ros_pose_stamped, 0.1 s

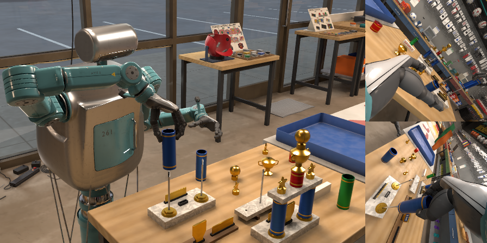R 490 -81 302, 29 -14 -95, 46 89 1, 34, tips 15 20 124, 21 69 126, 4 69 125. L 322 328 150, 25 -97 3, -96 -24 14, 96, tips 15 12 123, 21 -106 124, 4 -106 125. Base. Camera 1222 -909 781, -59 72 -36, 77 64 1
right_pose: {position: {x: 0.4900, y: -0.0810, z: 0.3018}, orientation: {x: 0.232, y: 0.959, z: -0.032, w: 0.160}}
right_gripper: {position: 0.0339}
right_thumb: {thumb_x: 0.0152, thumb_y: 0.0204, thumb_z: 0.1242}
right_index: {index_x: 0.0210, index_y: 0.0693, index_z: 0.1259}
right_middle: {middle_x: 0.0036, middle_y: 0.0693, middle_z: 0.1248}
left_pose: {position: {x: 0.3223, y: 0.3282, z: 0.1496}, orientation: {x: 0.577, y: -0.388, z: 0.536, w: 0.480}}
left_gripper: {position: 0.0960}
left_thumb: {thumb_x: 0.0152, thumb_y: 0.0119, thumb_z: 0.1231}
left_index: {index_x: 0.0212, index_y: -0.1056, index_z: 0.1243}
left_middle: {middle_x: 0.0041, middle_y: -0.1061, middle_z: 0.1253}
base: {forward: 0.0000, left: 0.0000, turn_left: 0.000}

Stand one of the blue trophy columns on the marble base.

right_pose: {position: {x: 0.4907, y: -0.0806, z: 0.2521}, orientation: {x: 0.232, y: 0.959, z: -0.031, w: 0.160}}
right_gripper: {position: 0.0192}
right_thumb: {thumb_x: 0.0173, thumb_y: 0.0466, thumb_z: 0.1169}
right_index: {index_x: 0.0203, index_y: 0.0507, index_z: 0.1204}
right_middle: {middle_x: 0.0041, middle_y: 0.0614, middle_z: 0.1219}
left_pose: {position: {x: 0.3226, y: 0.3282, z: 0.1493}, orientation: {x: 0.577, y: -0.388, z: 0.536, w: 0.480}}
